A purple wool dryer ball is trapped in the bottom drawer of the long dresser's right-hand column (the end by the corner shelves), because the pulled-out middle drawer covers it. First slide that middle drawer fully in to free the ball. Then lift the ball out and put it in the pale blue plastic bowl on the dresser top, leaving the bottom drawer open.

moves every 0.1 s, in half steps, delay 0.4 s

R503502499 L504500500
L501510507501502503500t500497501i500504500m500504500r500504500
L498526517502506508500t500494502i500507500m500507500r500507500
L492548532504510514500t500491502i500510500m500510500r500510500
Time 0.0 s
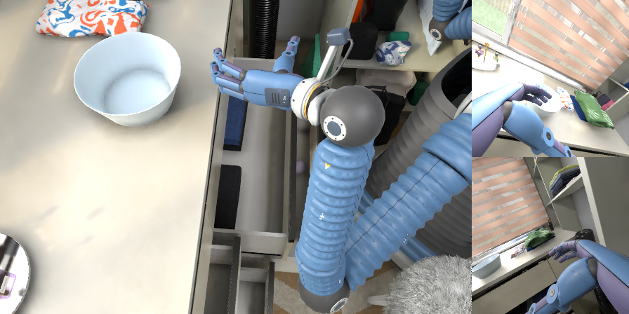C562 R601661502430536438431491572116t515473639i523611642m506611642r489611637e686765526 L502630372488532594598490516116t515527639i523389642m506389642r489389637e541729287

L489568544504514518500t500492501i500505500m500505500r500505500
L491584554504518523500t500494500i500505500m500505500r500505500
L495594559503520524500t500498500i500501500m500501500r500504500
L498598561502520526500t500493502i500505500m500503500r500504500
L503600561501520528500t500499500i500502500r500501500
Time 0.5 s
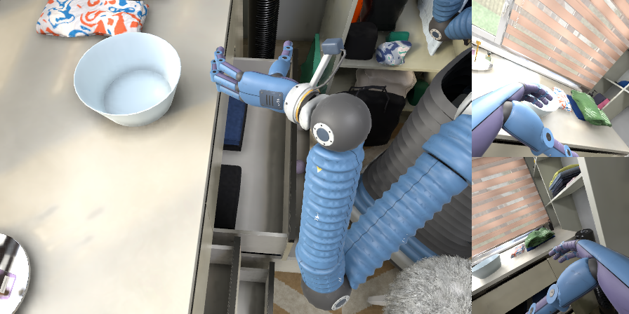C562 R601661502430536438431491572116t515473639i523611642m506611642r489611637e686765526 L501637377490529595599496511106t515519641i523398642m506398642r490397637e544735289

L510600560499518527500t500498500i500501500m500501500r500501500
L515600559497518526500t500495500i500502500m500501500
L522598556494516527500t500502500i500501500m500502500
L525598555493516528500
L530598553492514527500i500499500m500501500
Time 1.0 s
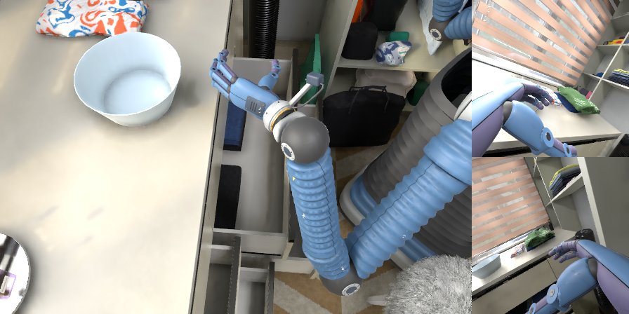C562 R601661502430536438431491572116t515473639i523611642m506611642r489611637e686765527 L500661392501527596598519493094t515512642i523403642m506402642r490402637e560761301

L533598552490514526500
L538598551488514525500
L542596548487512527500
L546596546485510526500
L548594545485510528500
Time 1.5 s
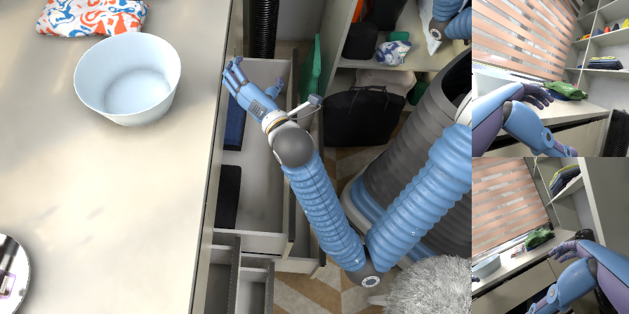C562 R601661502430536438431491572116t515473639i523611642m506611642r489611637e686765527 L505685405507533594590540480095t515514642i523404642m506403642r490402637e581778309

L551594544485510528500
L554594543483510527500e563510494
L557594541481508526500
L558592539481506526500
L559592537480506528500
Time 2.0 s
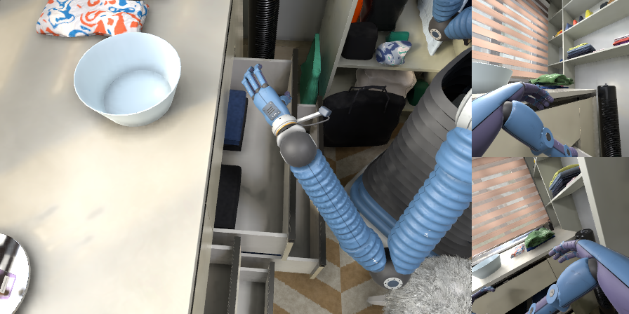C562 R601661502430536438431491572116t515473639i523611642m506611642r489611637e686765527 L517713419506547588573558464096t515514642i523403642m506403642r490402637e601785308

L562592537480506528500e561498486
L564594533479504530500e563498489
L565594531479504530500e565498490
L565594531477504529500e562494491
L565592531477502529500e565492495
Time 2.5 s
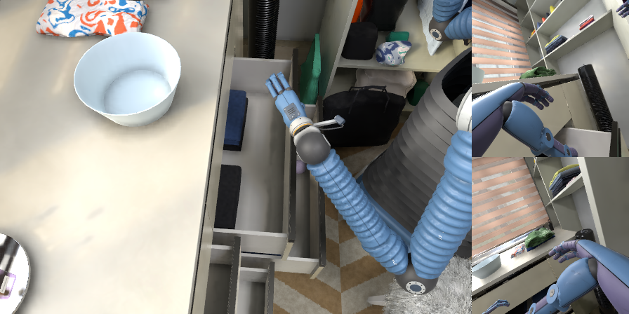C562 R601661502430536438431491572116t515473639i523611642m506611642r489611637e686765526 L532738429498561579555567450096t515514642i523403642m506403642r490402637e619786305

L565594527476502530500e566492496
L564598524476502530500e562490491
L558598523476502530500e537482475
L553596520476502530500e532482479
L545594514475504529500e519482478
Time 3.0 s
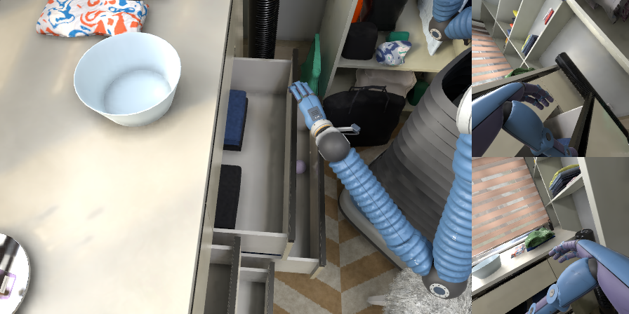C562 R601661502430536438431491572116t515473639i523611642m506611642r489611637e686765527 L547763437481573566535568435096t515514642i523403642m506403642r490402637e637785302

L535592510476504530500e511486481
L520586504477504529500e500492484
L505576498481506526500e492496489
L490558494484506521500e479498488
L482542492488506514500e468496487
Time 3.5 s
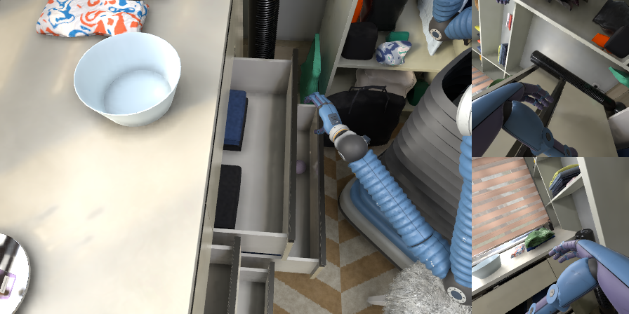C562 R602661502430536438431491572116t515473639i523611642m506611642r489611637e686765526 L559786441463577552518560422096t515514642i523403642m506403642r490402637e649781297

L485526494492504510500e473498492
L493512496
hold
hold
R503500499
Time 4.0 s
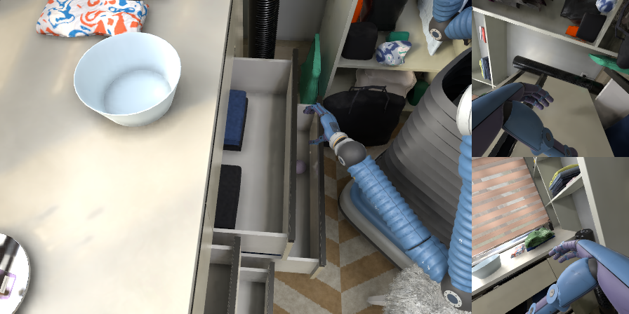C562 R602661502430536438431491572116t515473639i523611642m506611642r489611637e686765526 L558804440448575541501549413096t515514642i523403642m506403642r490402637e646779293

L498500499
L488500500
L476502503
L464502503
L452502503
L443500505
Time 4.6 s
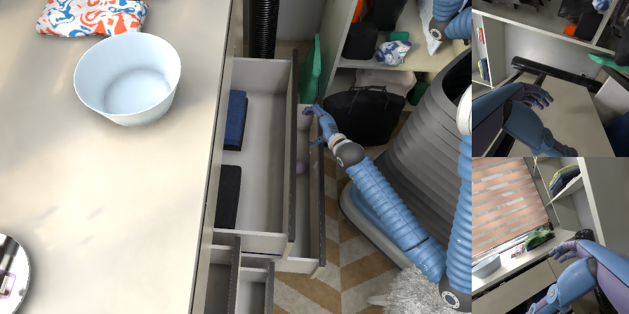C562 R602661502430536438431491572116t515473639i523611642m506611642r489611637e686765527 L557804440448575541501548412096t515514642i523403642m506403642r490402637e644778292

L431500505
L410504505r493497502
L400504507r491497503
L400504507r490497503e432514528
L402504508r489496503e435512530
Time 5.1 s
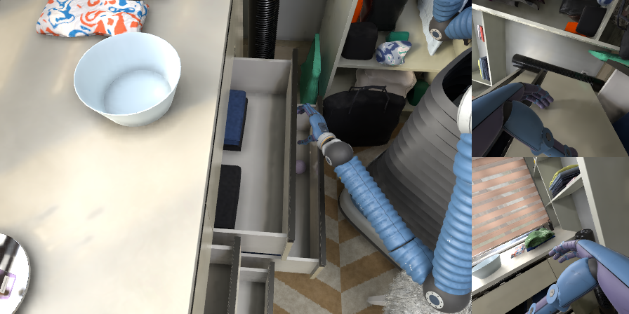C562 R602661502430536438431491572116t515473639i523611642m506611642r489611637e686765527 L548804441448574542499549413096t515514642i523403642m508403642r497405635e633779292

L403504506r489495503e435508530
L405502507r488495503e436506529
L409502507r488495503e438504530
L414502507r488495503e443504528
L419502506e450502529
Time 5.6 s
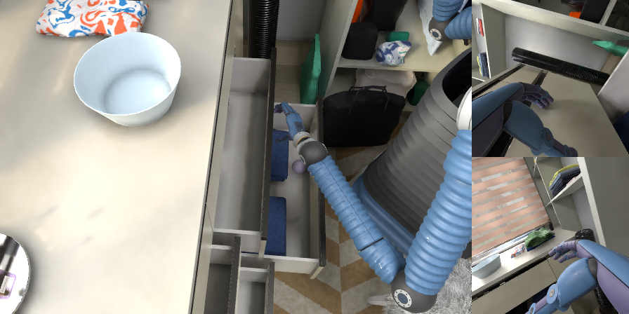C562 R601661502430536438431491572116t515473639i523611642m506611642r489611637e686765527 L527804442448574543497549413096t515514642i523403642m507403642r495405636e611778292

L426502505r489494502e457504529
L435502505r488495501
L442500506r488495501
L449500506r487495501
L454500504r487494501
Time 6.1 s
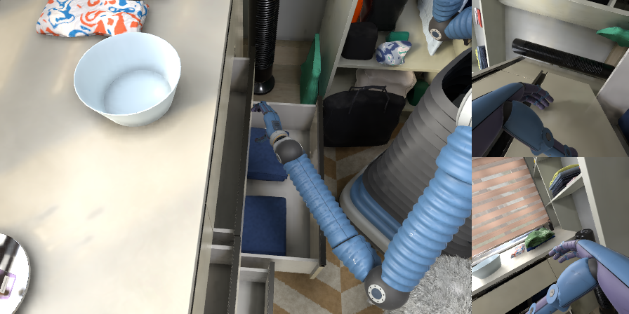C562 R601661502430536438431491572116t515473639i523611642m506611642r489611637e686765527 L508804444448574543497549413096t515514642i523403642m506403642r492404638e592774293

L462500502
L467498502
Lr489494500
L483498502
hold
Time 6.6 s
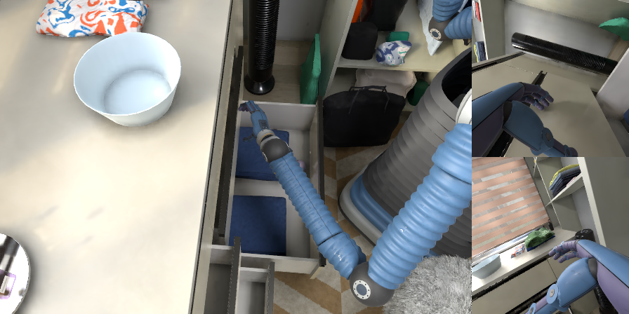C562 R601661502430536438431491572116t515473639i523611642m506611642r489611637e686765527 L498805445448574542497548413096t515514642i523403642m506403642r489403638e581770295

hold
Lr490493500
hold
L486498501
L484498500
L483498502r490493500
L483498502
L483498502
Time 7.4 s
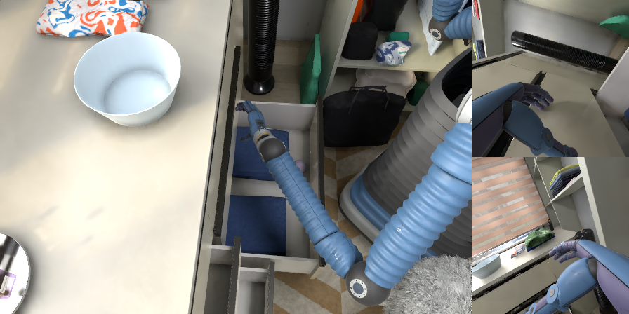C562 R601661502430536438431491572116t515473639i523611642m506611642r489611637e686765527 L496805445448574542498548412096t515514642i523403642m506403642r489403638e579770295

L484498500
L484498500r491493500
L483498502r491493500
hold
L483498502
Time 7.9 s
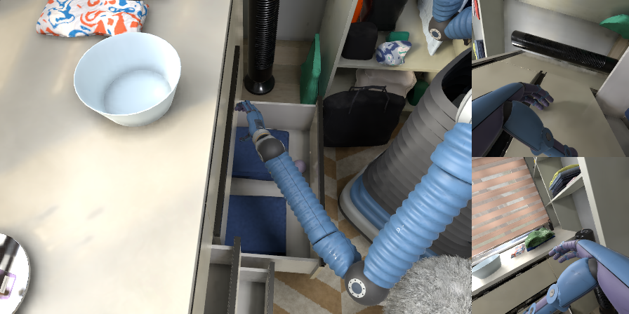C562 R601661502430536438431491572116t515473639i523611642m506611642r489611637e686765527 L495805445448574542497548412096t515514642i523403642m506403642r489403637e578769295

Lr490492501
L483498502
hold
L483498502
hold
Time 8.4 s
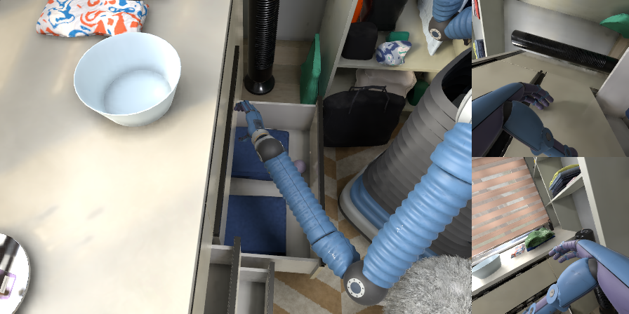C562 R601661502430536438431491572116t515473639i523611642m506611642r489611637e686765527 L494805445448574542497548412096t515514642i523403642m506403642r490403637e577769295

L483498502r489492501
L483496502
L483496502
L483498502r489492501
L483498502
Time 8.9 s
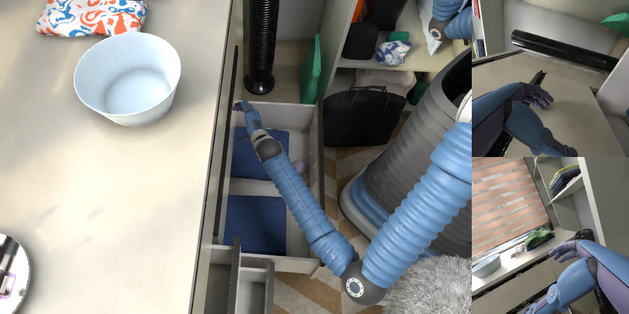C562 R601661502430536438431491572116t515473639i523611642m506611642r489611637e686765527 L493805445448574542497548412096t515514642i523403642m506403642r490402637e576768295

hold
L483498502
hold
L483498502
L483498502r489493501
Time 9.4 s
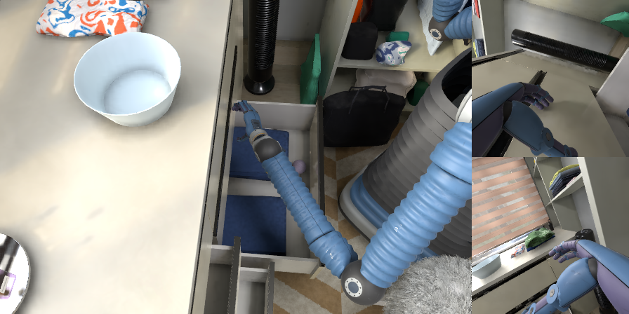C562 R602661502430536438431491572116t515473639i523611642m506611642r489611637e686765527 L492805445448574542497548412096t515514642i523403642m506403642r490402637e575768295

L483498502
L482498504
hold
L483498502
L483498502
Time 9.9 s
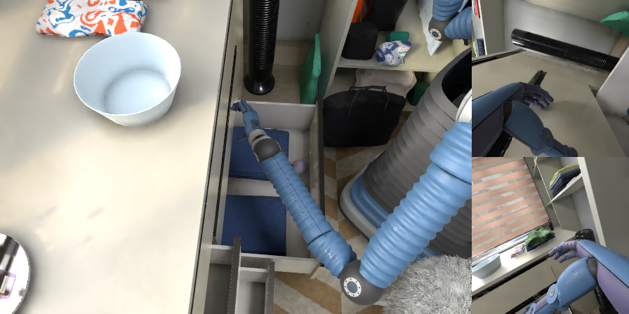C562 R601661502430536438431491572116t515473639i523611642m506611642r489611637e686765527 L491805445448574542497548412096t515514642i523403642m506403642r490402637e574767295

L483498502
L483498502
L480498503
Lr488492500
L478498502
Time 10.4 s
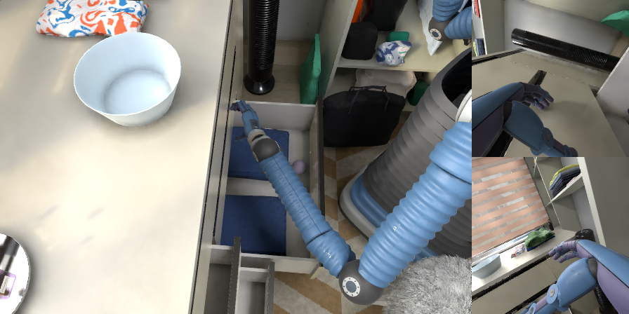C562 R602661502430536438431491572116t515473639i523611642m506611642r489611637e686765527 L491805445448574542497548412096t515514642i523403642m506403642r490403638e574767295

L478498502
L478498502r487492501
L477498504
L476498503r486492501
L476498503r485492501
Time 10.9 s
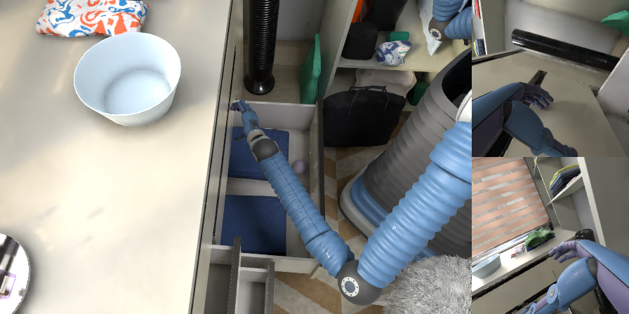C562 R602661502430536438431491572116t515473639i523611642m506611642r489611637e686765527 L490805445448574543497548413096t515514642i523403642m506403642r491403637e573766295

L475498504
L475498504
L475498504r483492502
L473498503
Lr482491502
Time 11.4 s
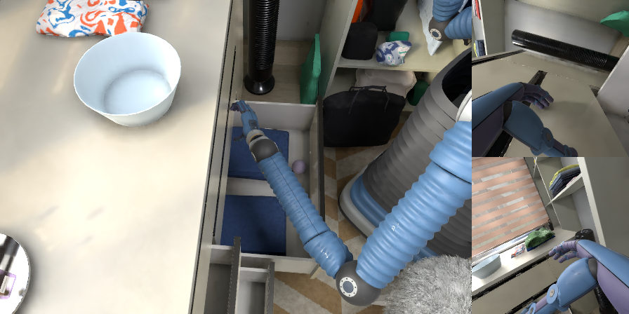C562 R602661502430536438431491572116t515473639i523611642m506611642r489611637e686765527 L490805445448574543496548413096t515514642i523403642m506403642r492403637e571765294

L472500505r482491502
L472500505r479491502
L502500501500500500500
hold
hold
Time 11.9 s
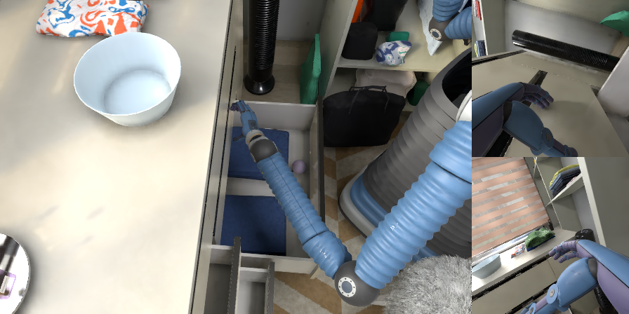C562 R602661502430536438431491572116t515473639i523611642m506611642r489611637e686765527 L489804445448573544495549413096t515514642i523403642m506403642r494403637e570764294

L489496503r486494499
L487496502
hold
L489496503r490493499
L503504504497494494500r491493499
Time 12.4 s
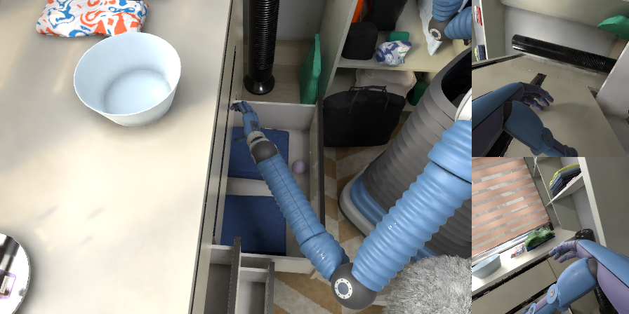C562 R601661502430536438431491572116t515473639i523611642m506611642r489611637e686765527 L491805445448572546491549413096t515514642i523403642m506403642r485402639e567760292

L521516507493496492500r492494499
L544536511487498486500r495494500
L567552512483500481500r503500500
L581562511480504482500r510505500
L585568511478506481500r510507500e530530521
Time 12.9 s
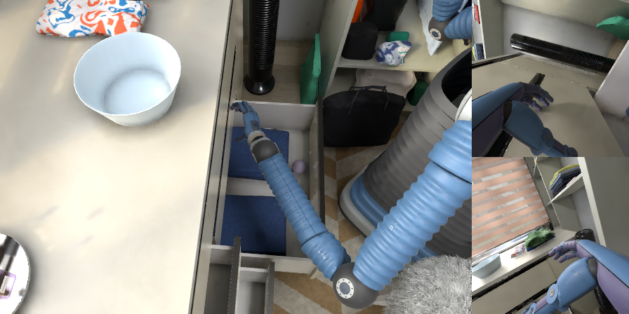C562 R601661502430536438431491572116t515473639i523611642m506611642r489611637e686765527 L492805445449573544492548412096t515514642i523403642m506403642r483401638e568761292

R503500499 L585572511477508480500r507505500e521528523
L584574510475508479500e513524526
L582578509475508479500
L579578510475508479500
L577580510475508479500
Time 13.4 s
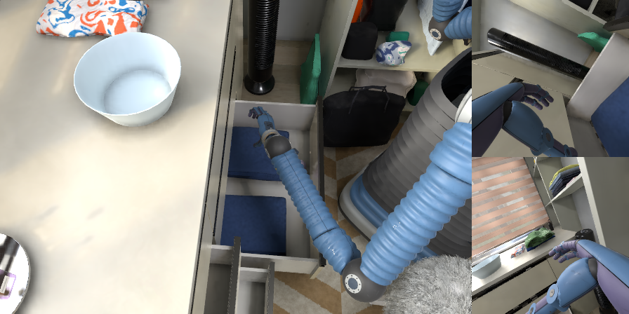C562 R602661502430536438431491572116t515473639i523611642m506611642r489611637e686765527 L511821447462587532496533406096t515514642i523403642m506403642r487401638e577770297

L575582509473508478500
L575582509473508478500e499524547
L572584510472510476500e498524554
L566584509472510476500
L560580508471508477500
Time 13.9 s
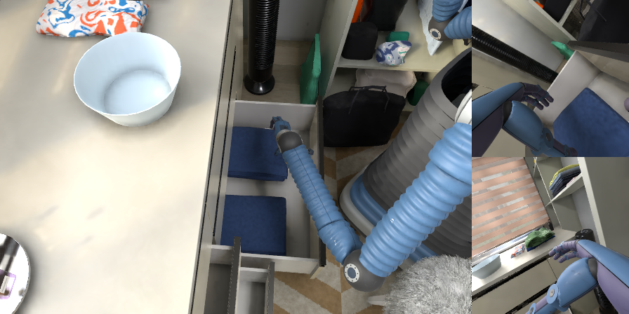C562 R601661502430536438431491572116t515473639i523611642m506611642r489611637e686765527 L532843448481597512493511401096t515514642i523403642m506403642r489402638e580776305

L549572507473508478500
L537558507477508480500
L522542505483506486500
L514528503490504490500
L506514501494502494500
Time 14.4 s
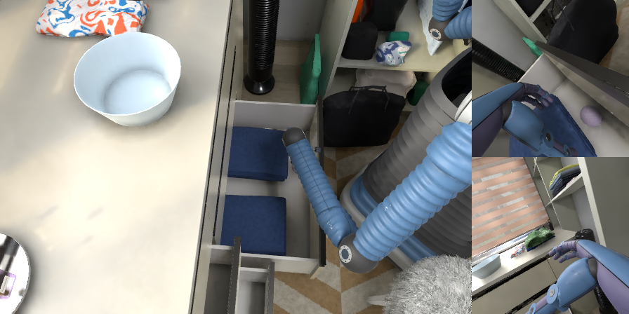C562 R601661502430536438431491572116t515473639i523611642m506611642r489611637e686765527 L551864449501599488485488402096t515514642i523403642m506403642r489402638e580782318

hold
hold
L500510500504502497500t500499500i500501500m500501500r501501500
L502524501508506493500t500498500i500502500
L502542501512510486500t500494501i500505500m500502500r500501500
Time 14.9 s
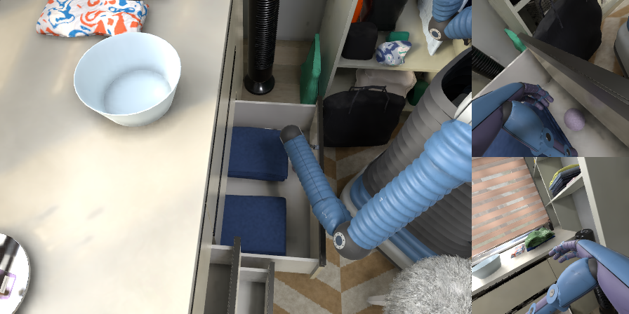C562 R601661502430536438431491572116t515473639i523611642m506611642r489611637e686765527 L556872449510597476479478405096t515514642i523403642m506403642r489402638e577785328

L504556500515512481500t500501500i500501500m500501500
L507570499515512481500t500501499i500499500
L512576500513510484500m500499500
L513572498510508490500
L511562497508506493500
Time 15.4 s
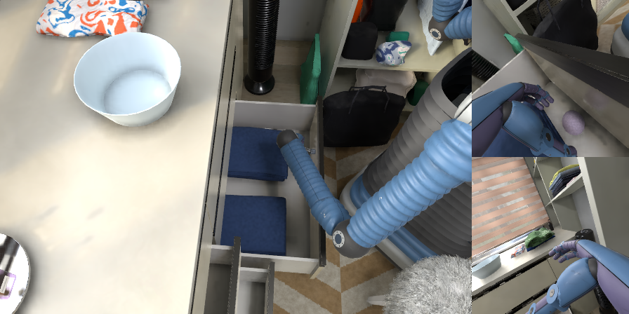C562 R601661502430536438431491572116t515473639i523611642m506611642r489611637e686765527 L556878450516597481473486405090t515511642i523406642m506405642r490403638e577785330

L510552499
L509544500504502497500
L505534498
L505526498
hold
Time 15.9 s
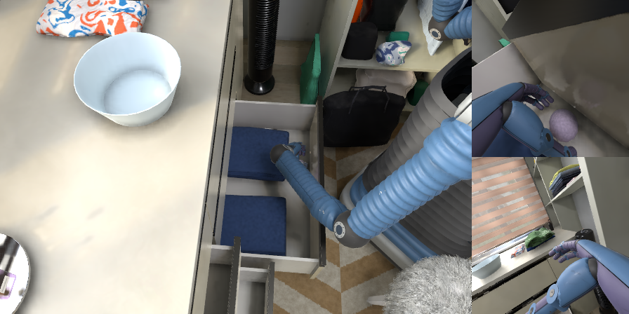C562 R601661502430536438431491572116t515473639i523611642m506611642r489611637e686765527 L559895450526596489465498406093t515513641i523405642m506404642r489403638e579788338

hold
hold
L500502500
hold
Lt500499503i500504500m500504500r500503500
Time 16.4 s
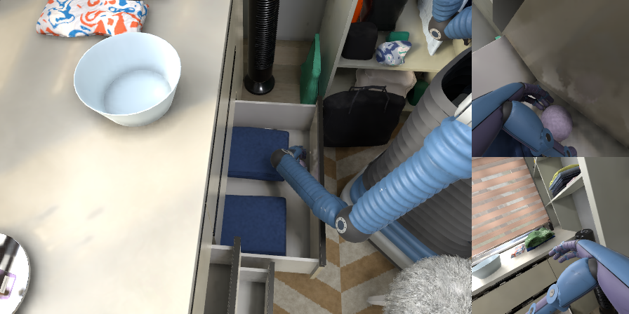C562 R601661502430536438431491572116t515473639i523611642m506611642r489611637e686765527 L561903450527596490464500407093t515513641i523405642m506404642r489403638e582790342

Lt500493501i500507500m500507500r500507500
Lt500489501i500510500m500510500r500510500
Lt500489500i500510500m500510500r500510500
Li500511500m500511500r500510500
Li500511500m500511500r500510500
Lt500506498i500502500m500501500
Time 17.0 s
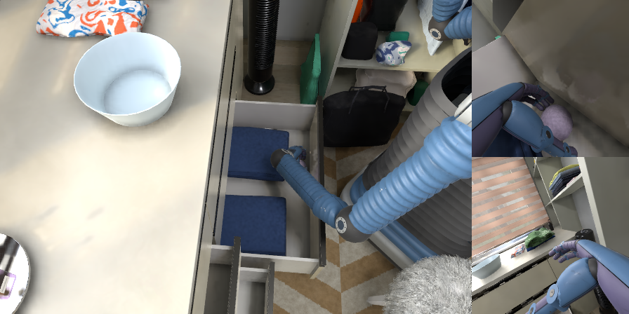C562 R601661502430536438431491572116t515473639i523611642m506611642r489611637e686765527 L561903450527596490464500407088t515511643i523408642m506408642r489406638e582790343

Lt500497502i500502499
Lt500489504i499504499m500501499
Lt500483504i499506499m500504499
L498492499t500487503i499507499
L497476501t501490501i499509499m500506499
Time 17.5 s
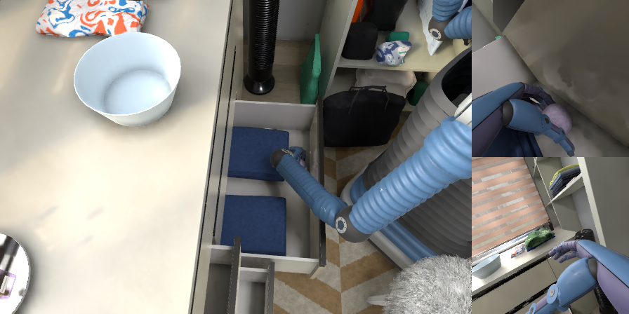C562 R601661502430536438431491572116t515473639i523611642m506611642r489611637e686765527 L561903450527596490464500407073t515507642i523420643m506419643r489422638e582790343

L493456501502500501500t501493500
L493438501m500506498r500501500
L491420500501498503500t500491501
L488404498502498505500
L485392498502496505500e483478445
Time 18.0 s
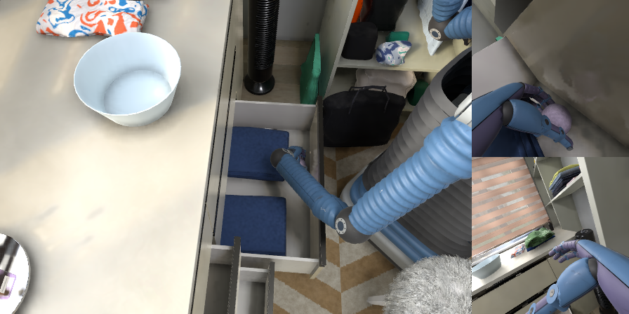C562 R601661502430536438431491572116t515473639i523611642m506611642r489611637e686765527 L560901450527596490464500407065t515499645i523420642m506419642r489423638e581789341

L483388498503496504500
L483386498503496506500
L480384498504494509500
L480386496504494509500
L478386495504492509500i500508498r500501500
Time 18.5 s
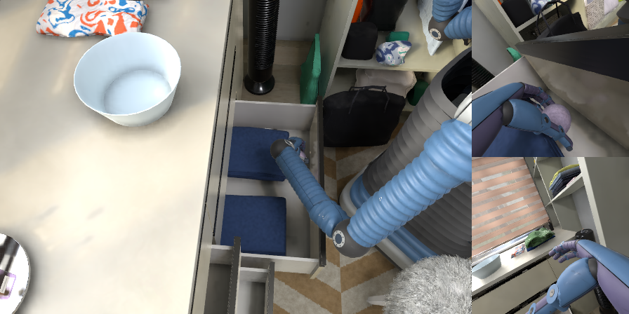C562 R601661502430536438431491572116t515473639i523611642m506611642r489611637e686765527 L557879450523597492466500406063t515500644i522422642m506420642r489424638e577785329

L479388493505492512500e481470460
L478388490505492512500e482472463
L475388491505492512500e480470466
L476388489504492514500e476470469
L474388490506492515500e478468470
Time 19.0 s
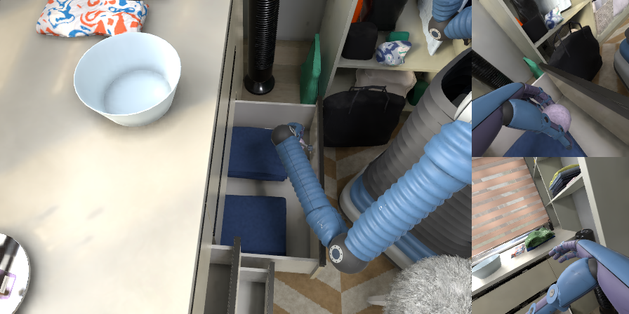C562 R601661502430536438431491572116t515473639i523611642m506611642r489611637e686765527 L551849449516599496471501404061t515498644i522423642m506421641r489424638e571777316

L473390487506492515500t501492501i500506499m500503500e477470471
L473388487506490515500
L474390485506490515500r500501500
L474390485507490516500t500489501i499511499m500508499r500504500
L472390485506490517500r500505500e477472483
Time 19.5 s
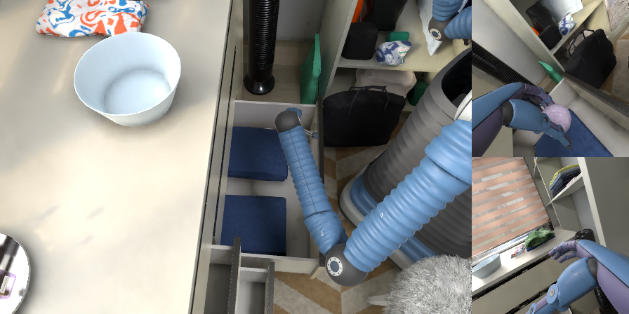C562 R601661502430536438431491572116t515473639i523611642m506611642r489611637e686765527 L544819447504600502478503403060t515498644i523424641m506422641r489425638e566769306

L470390484506490517500t500489502m499508499r500505500e479474488
L470390484506490515500e475474491
L470392484506490515500
L469392483506488517500
L469392483506488517500
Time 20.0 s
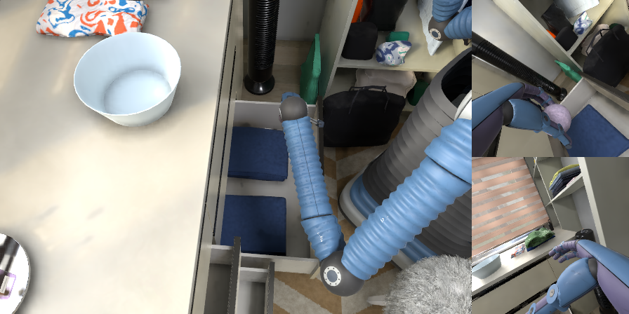C562 R601661502430536438431491572116t515473639i523611642m506611642r489611637e686765527 L536790443490599508486506401057t515497644i523425642m506424642r489428638e561761300

L469392483507490516500e469470499
L467392482506490515500e467470502
L466394479506488515500e464468503
L466394479506488515500e461464504
L466394479506488515500e460464505
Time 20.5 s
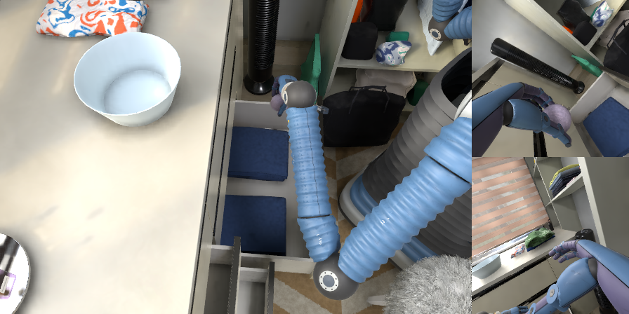C562 R601661502430536438431491572116t515473639i523611642m506611642r489611637e686765527 L526761439475596512495511401053t515495645i522427642m506426642r489431638e554753297

L464392478506490515500e460460505
L462394477506490515500
L461398476507488513500
L459398475506488510500
L457398474506490510500
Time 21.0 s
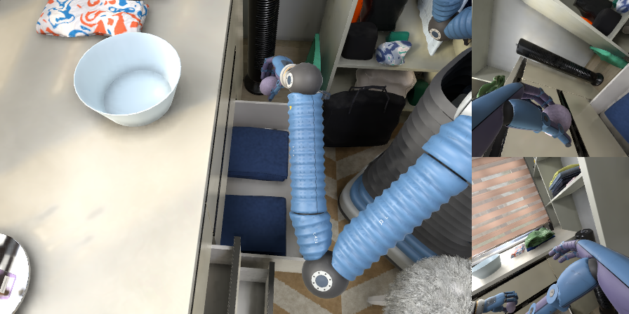C562 R601661502430536438431491572116t515473639i523611642m506611642r489611637e686765527 L516733434462591514503516401053t515494645i522427642m506426642r489431638e546745297

L455398473506490510500
L454400472505488507500e462448506
L451400468505488507500
L448402466504490505500
L446406466505490503500
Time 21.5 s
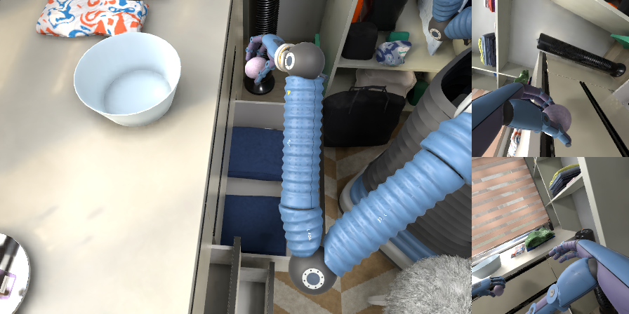C562 R601661502430536438431491572116t515473639i523611642m506611642r489611637e686765527 L505705428451586515510523403052t515494645i522427642m506426642r489431638e537734297

L440410464506488501500
L434414463506488501500
L435424464505488498500
L444442469504490497500
L462462479503494499500
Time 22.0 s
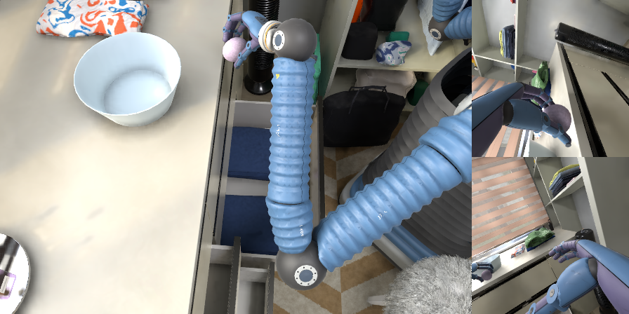C562 R601661502430536438431491572116t515473639i523611642m506611642r489611637e686765527 L490679420446583514519528406052t515494645i522427642m506426642r489431638e528720298

L483484490
hold
hold
hold
hold
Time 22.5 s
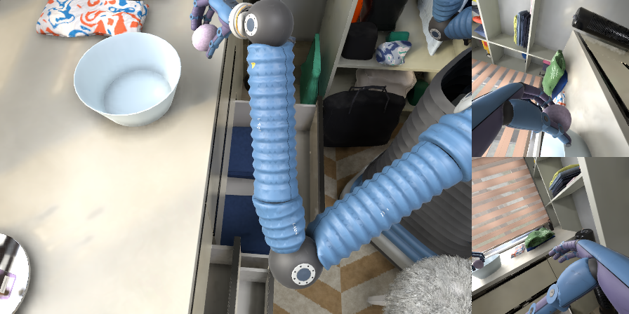C562 R601661502430536438431491572116t515473639i523611642m506611642r489611637e686765527 L475662412447584513527531409052t515494645i522427642m506426642r489431638e524708296

hold
L504500500
L507500499
hold
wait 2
L483488490501496498500
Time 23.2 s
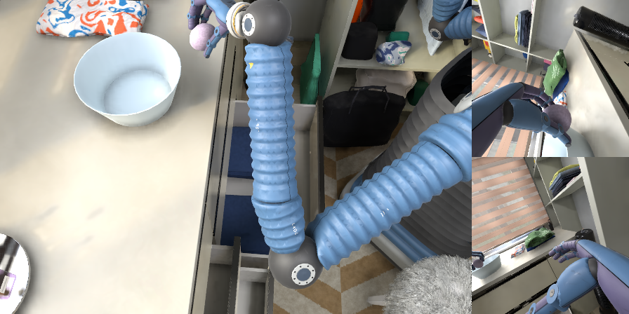C562 R601661502430536438431491572116t515473639i523611642m506611642r489611637e686765527 L474662412446583513527531409052t515494645i522427642m506426642r489431638e524708296

L461478480505492496500
L438476472506490494500
L419482469507488492500
L406496468508486490500
L405514470508484490500
L408540476508484490500
